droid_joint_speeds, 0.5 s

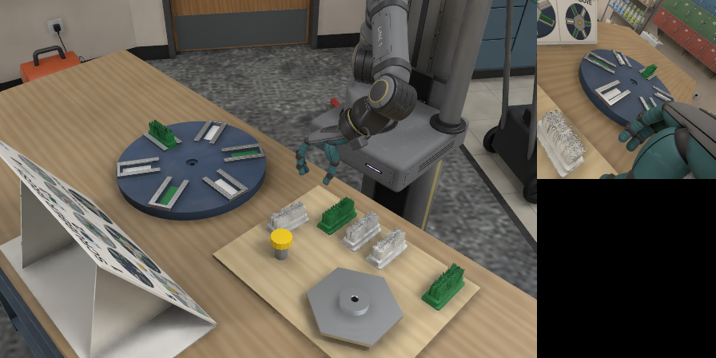R joints -23 15 18 104 -44 78 140, 434 148 98, 21 3 -98, 18 -98 1, 38, tips 13 14 104, 18 65 105, 3 64 105. Torso joints 489. Base. Camera 1036 654 726, -53 -56 -63, -73 69 0

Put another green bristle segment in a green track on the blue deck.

[-0.19, 0.20, 0.06, -0.20, 0.05, 0.25, 0.47, 0.52, 0.000, 0.000, 0.000, 0.000, 0.000, 0.000, 0.000, 0.000, 0.000, 0.000, 0.000, 0.000, 0.000]
